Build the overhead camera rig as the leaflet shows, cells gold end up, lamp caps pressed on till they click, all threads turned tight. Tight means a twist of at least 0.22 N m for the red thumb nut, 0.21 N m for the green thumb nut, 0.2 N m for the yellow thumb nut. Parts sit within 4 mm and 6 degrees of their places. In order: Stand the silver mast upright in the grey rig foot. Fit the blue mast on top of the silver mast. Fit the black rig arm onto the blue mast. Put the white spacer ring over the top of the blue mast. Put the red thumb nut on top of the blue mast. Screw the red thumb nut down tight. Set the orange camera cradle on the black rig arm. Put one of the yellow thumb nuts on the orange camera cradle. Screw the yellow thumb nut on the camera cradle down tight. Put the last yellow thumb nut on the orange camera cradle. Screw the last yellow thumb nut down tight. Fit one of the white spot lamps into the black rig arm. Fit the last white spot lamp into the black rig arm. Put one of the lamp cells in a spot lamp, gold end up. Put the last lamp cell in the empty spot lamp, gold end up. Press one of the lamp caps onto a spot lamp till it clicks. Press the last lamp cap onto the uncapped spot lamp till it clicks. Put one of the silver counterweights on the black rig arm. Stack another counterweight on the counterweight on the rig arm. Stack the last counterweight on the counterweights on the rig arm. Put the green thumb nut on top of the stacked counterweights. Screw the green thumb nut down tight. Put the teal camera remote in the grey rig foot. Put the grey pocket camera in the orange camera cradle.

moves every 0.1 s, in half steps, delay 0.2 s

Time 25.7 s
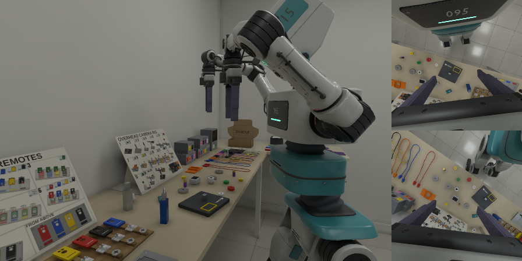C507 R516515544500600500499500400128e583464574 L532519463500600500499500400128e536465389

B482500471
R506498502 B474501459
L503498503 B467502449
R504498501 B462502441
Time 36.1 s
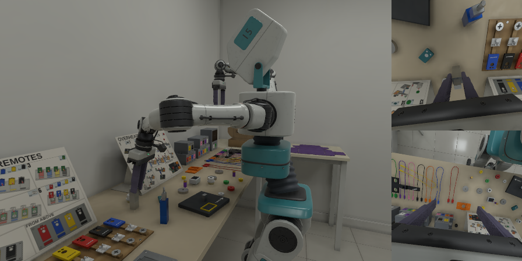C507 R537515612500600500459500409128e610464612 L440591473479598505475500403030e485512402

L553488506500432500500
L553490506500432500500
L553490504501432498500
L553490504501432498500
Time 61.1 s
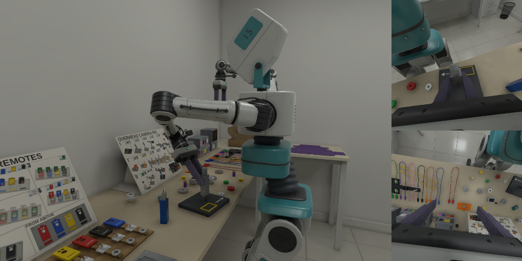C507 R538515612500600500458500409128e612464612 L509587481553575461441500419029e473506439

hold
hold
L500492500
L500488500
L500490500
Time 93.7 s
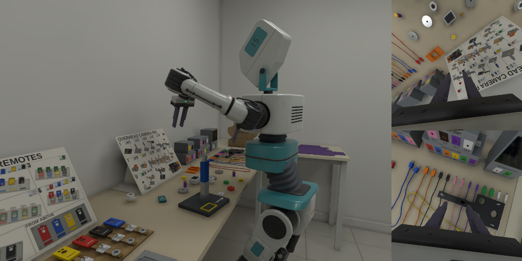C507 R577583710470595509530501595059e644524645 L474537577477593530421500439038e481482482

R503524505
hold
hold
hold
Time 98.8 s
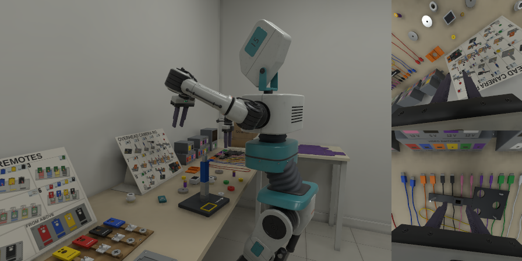C507 R564592698500600499555501584058e617525646 L474537577477593530421500439038e481482482

hold
R501518502
R503536505
R503550505501498502500
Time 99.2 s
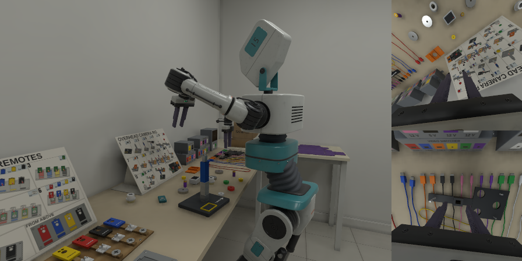C507 R564592698500600499555501584058e617525646 L474537577477593530421500439038e481482482

R501554504
R501548502
R499536502500498500460
R500520500500498500460
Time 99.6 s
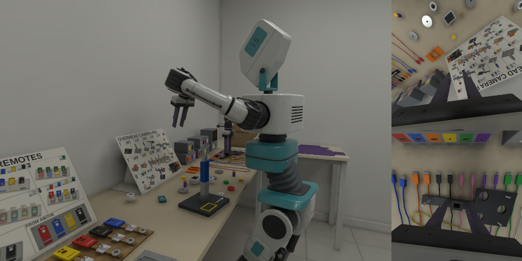C507 R564603699499600499554501584058e617529645 L474537577477593530421500439038e481482482

R500510500502500501460
R502504501502500501460
R500502500500500500490
R500502500500500500490
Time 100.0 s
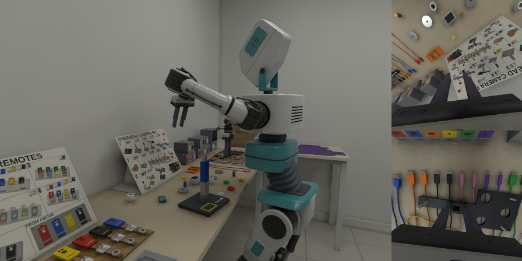C507 R564607699499600500553501585038e616531644 L474537577477593530421500439038e481482482

R500502500500500500490
hold
hold
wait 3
R500490500
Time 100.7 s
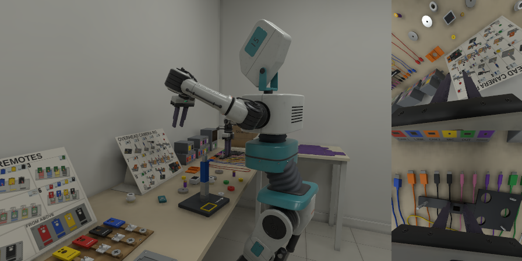C507 R564607699499600500553501585038e616531644 L474537577477593530421500439038e481482482

R500480500
R499472502
R499472502
R499478502
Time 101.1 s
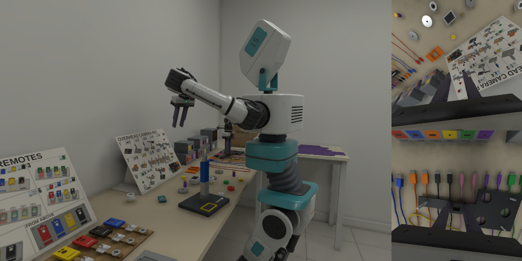C507 R564605699499600499553502585038e616531645 L474537577477593530421500439038e481482482

R500486500
hold
hold
R499498502502500499500
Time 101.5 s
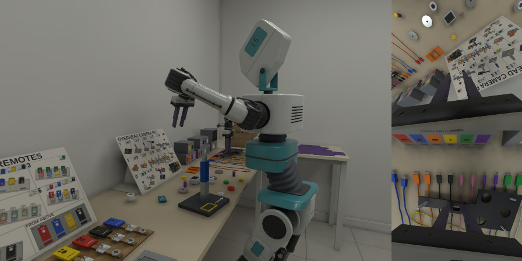C507 R564601699499600499553502585038e617529645 L474537577477593530421500439038e481482482

hold
R498494499
R499478498
R494460492
R480446471502506499500
R464444447501512498500
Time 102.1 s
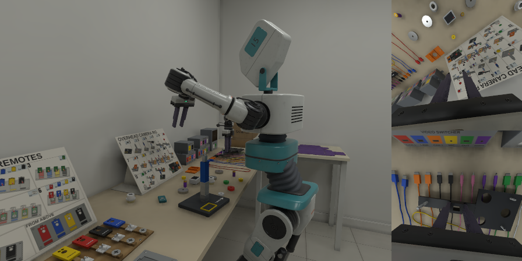C507 R564599699499600499553501585038e617528645 L474537577477593530421500439038e481482482

R452448431500518500500
R446454423500520500500
R443458418500520500500
R441460417500520500500
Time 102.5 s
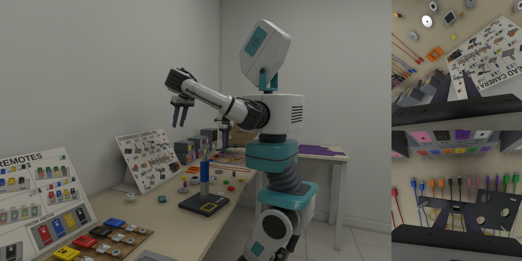C507 R557588688499600500561500579038e619525646 L474537577477593530421500439038e481482482

R441462417500520500500
R443464418501520498500
R443464418501518498500
R443462420500518500500
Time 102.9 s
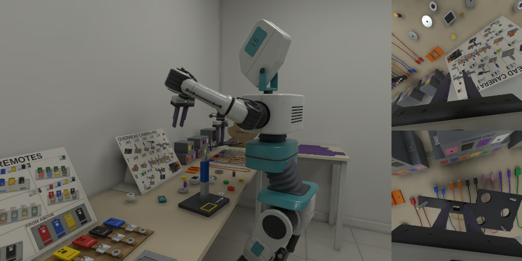C507 R544580670499600500573501569038e615523645 L474537577477593530421500439038e481482482

R447466425500516500500
R455472436500512500500
R471480458500506500500
R486488477
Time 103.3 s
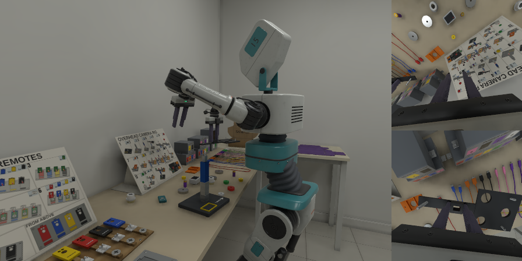C507 R532572653499600500582500558038e605521643 L474537577477593530421500439038e481482482

hold
R499498498
hold
hold
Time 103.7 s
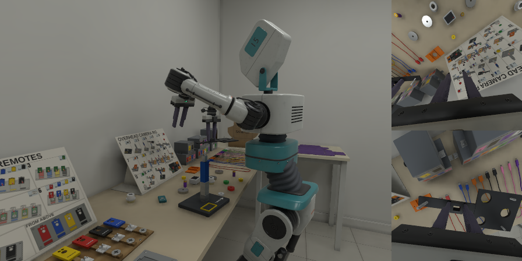C507 R527569647499600500583501555038e601520642 L474537577477593530421500439038e481482482

hold
B498500506
B493500516
B488500528
R501496498502500499500 L501498496 B484499539
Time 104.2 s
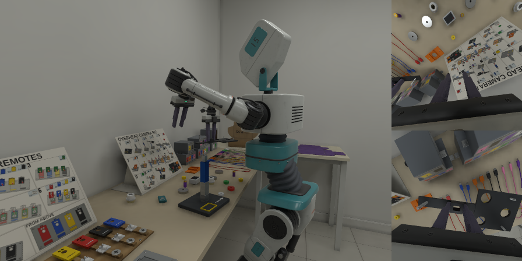C507 R525570645499600500582501557038e599520641 L473538574476593529422500437038e483482479

R499496498 L499498496 B480499548
B476499557
B473499564
R501496498 B471498570
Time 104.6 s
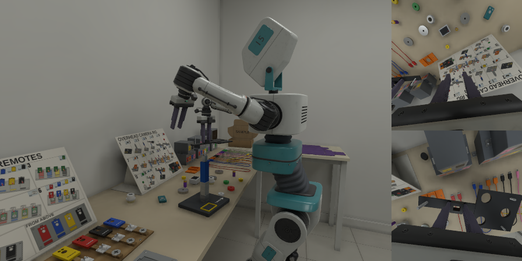C507 R516570630499600500575501567038e591520637 L473537554473593526430500428038e491482464

L501500498 B470498573
B469498576
B469498576
B469497575
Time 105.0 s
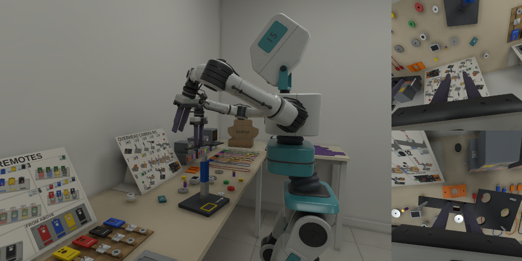C507 R503569602499600500558501581038e576520625 L478537518468593520448500415038e515482435

B470497572
B472498567
B475499561
B479499553
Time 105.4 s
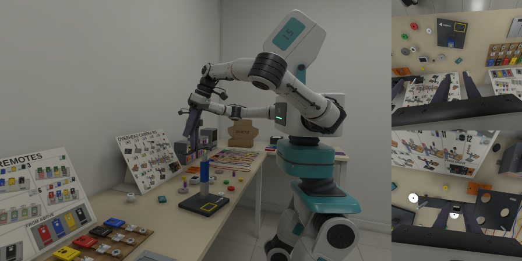C507 R497569571499600500538500592038e562520610 L492537483464593512468500405038e547482411

L499500502 B483499544
B486500533
R501500504 B490500522
L499500502 B495500511
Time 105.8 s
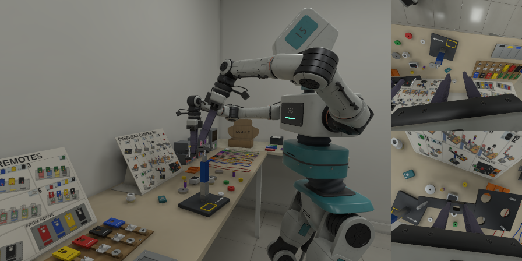C507 R497569549499600500524500597038e555520597 L506537462463593506483500401038e573482398

L499500504
hold
R499498502
R502496501
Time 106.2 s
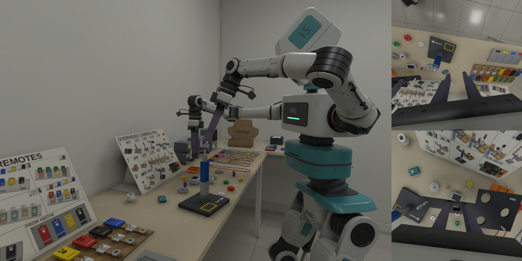C507 R498570546499600500521501598038e554520593 L509537458463593505486500401038e580482396

hold
hold
R501496496 L503500497
R503490482 L515500486501500498500
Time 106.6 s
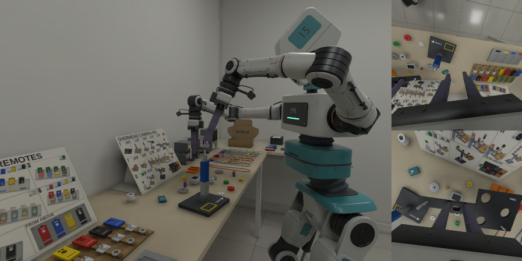C507 R498569546499600499521501598038e554520594 L509537458463593505486500401038e580482396

R507480462502504501500e491480481 L530500469499500496500
R510468438502510501500e485464466 L549500450499500489500e516502482
R514460421502514499500e483452453 L563500436499500483500e540508458
R514456414502516499500e483456440 L572502428498500480500
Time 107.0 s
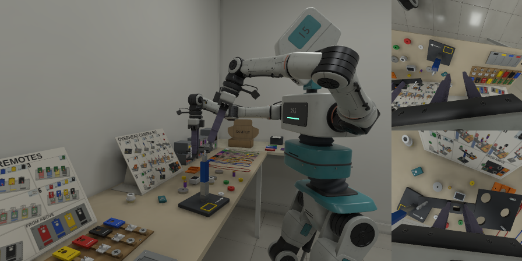C507 R499567540499600500524501597038e553518592 L513537454465594504486500401038e582483393

R514454412500516500500e486456437 L575502427496500478500
R516456413500516500500e492452437 L573502430496500478500
R515458415502518501500 L572502428497500476500
R514454412502518501500 L572500428497500476500
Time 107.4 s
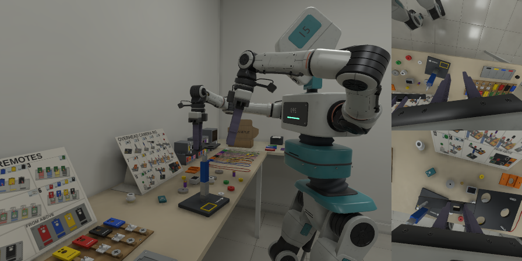C507 R502558521499600500536500593038e549509579 L529538438480598503486500401038e592484383

R514456412501518498500 L572502430496500478500
R516460413501518498500 L562500439497500482500
R516464413500516500500 L551498451498500487500
R515470417501514502500 L533500466
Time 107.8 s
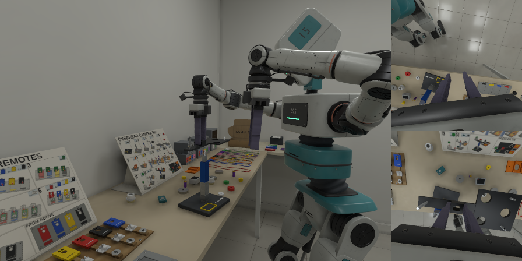C507 R505548501500600500549500587038e548501562 L544538422495600501486500401038e601489375

R513482424502512501500 L518500482
R509500449500508500500
R504518472
R500520492 L499500502
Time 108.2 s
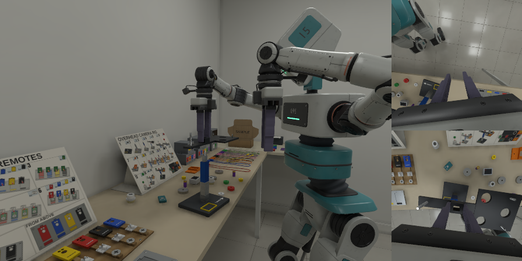C507 R508543484500600501558500582038e551496543 L551538416499600500486500401038e607493371

R501514498
R502506501
R501502502502500499500
R501498502
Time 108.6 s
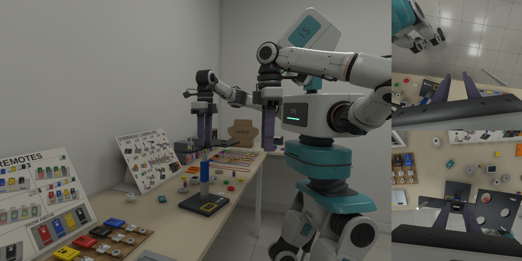C507 R508547481499600500558501581038e551498540 L551538416499600500486500401038e607493371

hold
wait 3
L498500499
hold
R502498501501502498500
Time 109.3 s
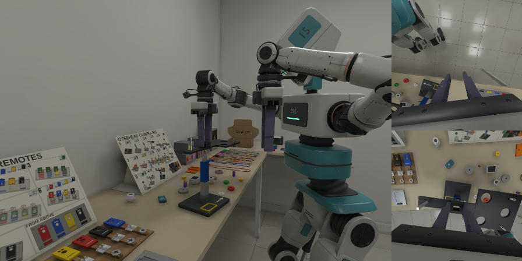C507 R508547481500600500558500581038e551498540 L550538416500600500486500401038e607493371

hold
hold
R499500502
R499502502
R499506502502500501500
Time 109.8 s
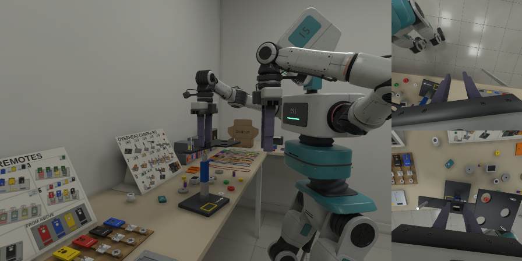C507 R508547481500600500559500581038e551498540 L550538416500600500486500401038e607493371

R501508502
R501510502
R502508501
R500508500
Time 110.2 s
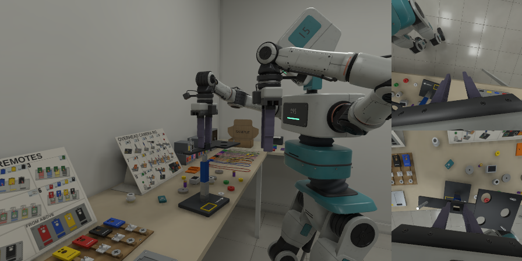C507 R508549482499600500559500581038e551499541 L550538416499600500486500401038e607493371

R500508500
R502508501
R502508501
R502508501
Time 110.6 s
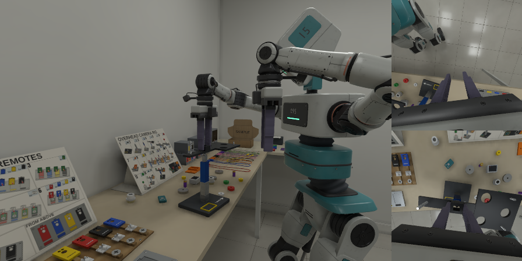C507 R508551482500600500559500581038e550500542 L550538416499600500486500401038e607493371

R502508501
R501508502
R501508502
R502510501
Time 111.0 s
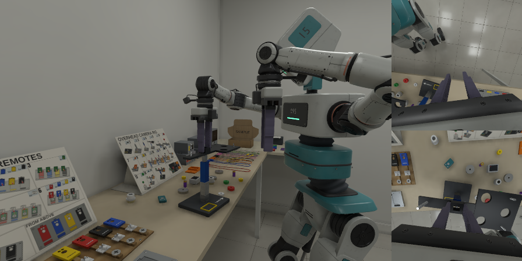C507 R508553482499600500559500581038e550501542 L550538416499600500486500401038e607493371

R500510500
R500508500
R502506501
R502508501
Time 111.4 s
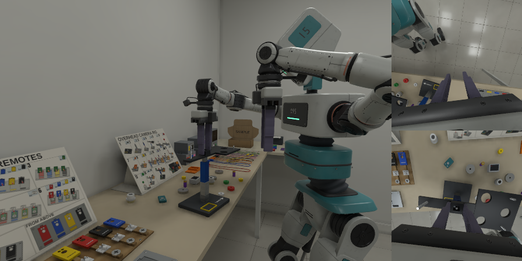C507 R508556482499600500559500581038e550503543 L550538416499600500486500401038e607493371

R501508502
R501508502
R500510500
R500510500
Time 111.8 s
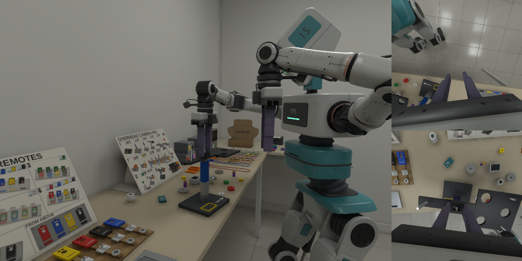C507 R508558482499600500559500581038e549504543 L550538416499600500486500401038e607493371

R502508501
R502506501
hold
hold
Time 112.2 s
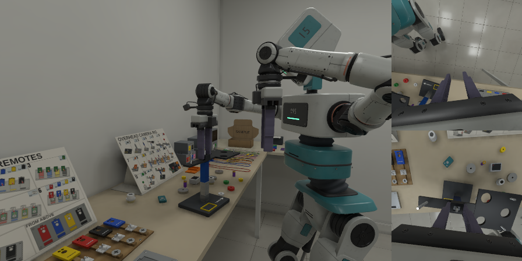C507 R508560482500600500559500581038e549505544 L550538416499600500486500401038e607493371

hold
R500500500500500500510
R500500500500500500508
hold
hold
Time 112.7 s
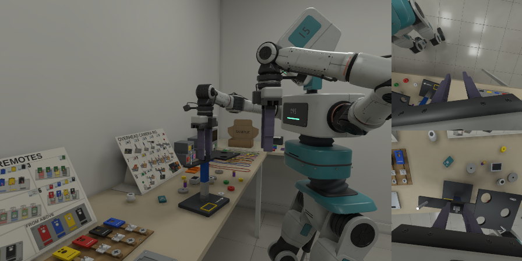C507 R508561482499600500559501581038e549505544 L550538416499600500486500401038e607493371

hold
hold
R500488500 L499506510500500500510e497492503
R500468500 L498518529500502500500e493492504
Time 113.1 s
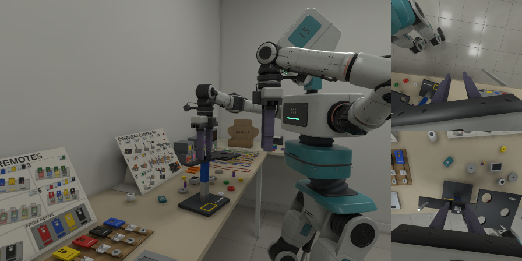C507 R508561482499600500559500581046e549505544 L550538416499600500486500401038e607493371

R501450502 L493534550501506504500e486498506
R500444506 L489548570502512513500e481502507
R494456525 L488554582505518518500e479506506
R488476553 L486556588506520521500e477506508
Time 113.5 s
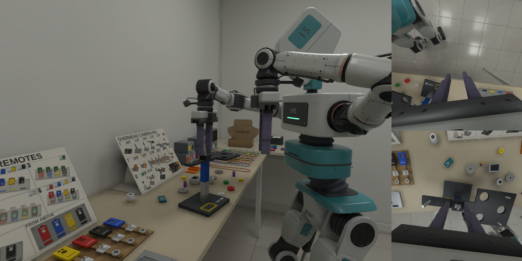C507 R508554482499600500559500581046e550502543 L550542422498600500484500401038e605491373

R480494580 L483556589508520523500e474508511
R476506593 L483556589508522523500e469510513
R477514597 L486556588510522522500e466510517
R476520599 L486556588510522522500
